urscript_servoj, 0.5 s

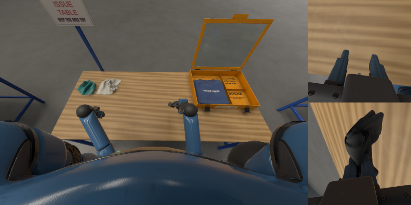R joints -7 -13 132 -4 -81 96, 466 -188 235, 62 0 -79, -79 0 -62, 12. L joints 32 -7 124 2 -96 -42, 399 401 194, 32 16 -93, -15 -96 -22, 42. Torso joints 789. Base. Head 0 60. Camera 95 -5 898, 50 0 -87, 0 -100 0
servoj([-0.1196, -0.2246, 2.2981, -0.0729, -1.4144, 1.6789]) # right
rq_move(222) # right
servoj([0.5525, -0.1242, 2.1699, 0.0378, -1.6799, -0.7278]) # left
rq_move(141) # left
set_torso([0.789])
set_base([0.000, 0.000, 0.0000])
set_head([0.0013, 1.0481])

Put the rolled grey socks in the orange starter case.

servoj([-0.1014, -0.2303, 2.3016, -0.0596, -1.4096, 1.6700]) # right
rq_move(237) # right
servoj([0.5411, -0.1323, 2.1849, 0.0318, -1.6830, -0.7188]) # left
set_base([-0.003, -0.016, -0.0140])
set_head([0.0028, 1.0464])
